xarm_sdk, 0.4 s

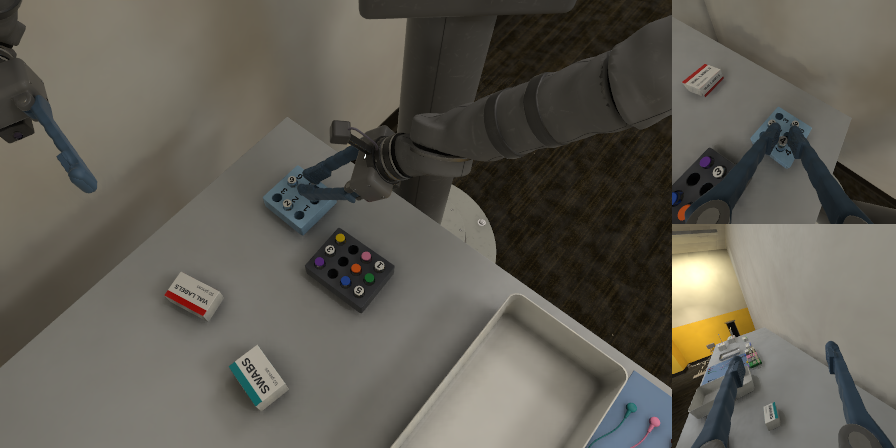R 489 -493 363, 91 41 -7, 41 -91 -7, 124. L 290 -237 80, -19 -73 -65, -97 25 1, 12. Camera 737 -156 790, -47 -5 -88, -1 100 -5
right.set_servo_cartesian([489.1, -493.3, 363.1, -133.1, -84.1, -22.5])
right.set_gripper_position(850)
left.set_servo_cartesian([289.9, -236.8, 79.8, 179.6, -49.2, -103.9])
left.set_gripper_position(84)

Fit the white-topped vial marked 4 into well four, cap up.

left.set_servo_cartesian([290.0, -237.0, 68.4, 179.6, -49.2, -104.0])
left.set_gripper_position(2)
